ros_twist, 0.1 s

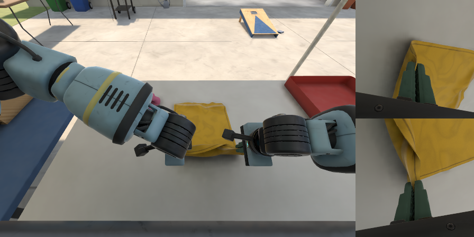R 418 -208 102, 37 0 -93, 93 0 37, 2. L 419 9 102, 37 1 -93, 93 1 37, 2. Base. Head 0 50. Camera 190 0 529, 64 0 -77, 0 -100 0

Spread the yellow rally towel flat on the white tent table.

right_twist: {linear: {x: -0.107, y: -0.001, z: -0.099}, angular: {x: 0.00, y: 0.25, z: 0.00}}
right_gripper: {position: 0.000}
left_twist: {linear: {x: -0.109, y: 0.000, z: -0.097}, angular: {x: 0.00, y: 0.29, z: 0.01}}
left_gripper: {position: 0.001}
cmd_vel: {linear: {x: 0.000, y: 0.000}, angular: {z: 0.00}}
head: {pan: 0.00, tilt: 0.00}
